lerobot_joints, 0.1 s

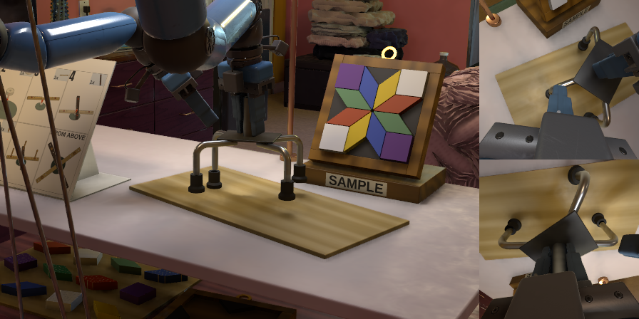R joints -15 22 79 -5 -94 -156, 582 -103 151, 13 -5 -99, 17 98 -3, 25. L joints -14 14 82 24 -66 -40, 599 -1 151, 39 -48 -78, -77 -64 1, 0. Torso joints 802. Base. Camera -684 -808 478, 84 48 -26, 50 -86 2
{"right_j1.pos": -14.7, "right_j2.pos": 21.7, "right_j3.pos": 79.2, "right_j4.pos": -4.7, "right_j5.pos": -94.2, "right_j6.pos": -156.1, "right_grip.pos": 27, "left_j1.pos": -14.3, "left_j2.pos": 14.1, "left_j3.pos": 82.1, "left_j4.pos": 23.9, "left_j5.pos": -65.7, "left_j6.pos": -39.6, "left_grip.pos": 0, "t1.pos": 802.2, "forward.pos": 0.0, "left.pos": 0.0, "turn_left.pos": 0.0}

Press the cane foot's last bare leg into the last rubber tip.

{"right_j1.pos": -14.7, "right_j2.pos": 21.6, "right_j3.pos": 79.5, "right_j4.pos": -4.5, "right_j5.pos": -94.3, "right_j6.pos": -156.0, "right_grip.pos": 1, "left_j1.pos": -14.3, "left_j2.pos": 14.1, "left_j3.pos": 82.0, "left_j4.pos": 23.9, "left_j5.pos": -65.6, "left_j6.pos": -39.5, "left_grip.pos": 0, "t1.pos": 802.3, "forward.pos": 0.0, "left.pos": 0.1, "turn_left.pos": 0.0}
